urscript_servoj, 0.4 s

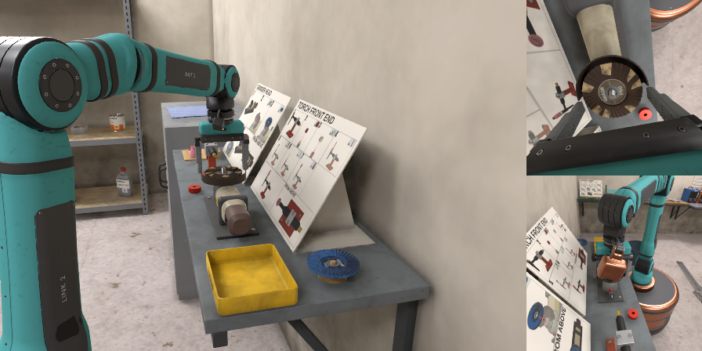R joints -59 1 99 0 80 -36, 370 516 108, 0 0 -100, -100 -10 0, 110. Camera 316 -581 445, 14 94 -31, 99 -15 0
servoj([-1.0324, 0.0098, 1.7343, -0.0015, 1.3961, -0.6336])
rq_move(0)

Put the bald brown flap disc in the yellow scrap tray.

servoj([-1.0317, 0.0113, 1.7431, -0.0012, 1.3879, -0.6349])
rq_move(93)
